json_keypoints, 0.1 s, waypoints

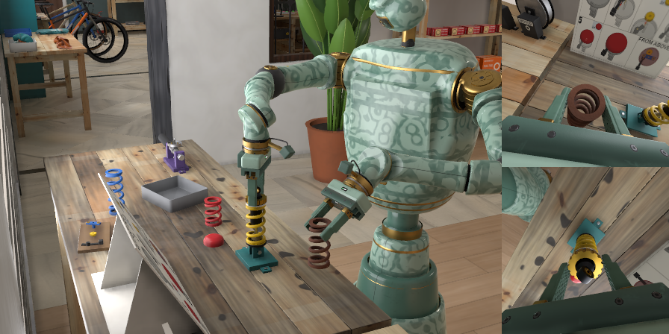R 587 -59 180, 0 -2 -100, 86 51 -1, 55. L 599 157 166, 78 -18 -60, -23 -97 -1, 51. Base. Camera 1531 946 745, -64 -69 -33, -73 68 -1
{"right": {"points": [586.6, -56.6, 300.0, 554.4, -78.5, 180.5, 618.7, -40.0, 179.6]}, "left": {"points": [505.8, 177.9, 238.6, 591.2, 122.2, 166.2, 607.2, 190.9, 166.6]}, "base": [0.0, 0.0, 0.000]}

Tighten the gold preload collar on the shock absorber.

{"right": {"points": [585.5, -56.9, 300.1, 549.1, -78.5, 180.6, 621.2, -40.2, 179.6]}, "left": {"points": [505.5, 177.9, 238.9, 592.1, 127.0, 166.6, 605.9, 186.0, 167.0]}}
